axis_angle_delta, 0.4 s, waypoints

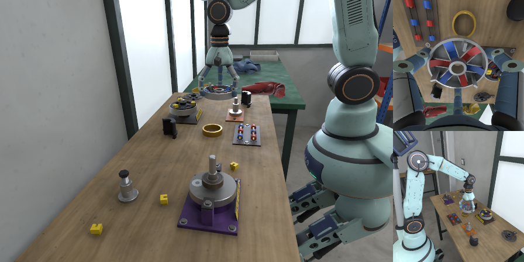R 375 -77 138, 1 2 -100, 80 -61 0, 105, tips 0 -63 148, 53 29 147, -51 28 147. Base. Camera 432 759 388, 3 -90 -44, -100 -2 -3

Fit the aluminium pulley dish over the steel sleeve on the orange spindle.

position: -7.7 -8.8 -2.3; rotation: -0.01 0.03 -1.00 23.5; gripper: 9.0; thumb: 0.0 1.4 0.1; index: -2.4 -1.2 -0.1; middle: 2.3 -0.9 -0.2
base: 0.0 0.0 0.0
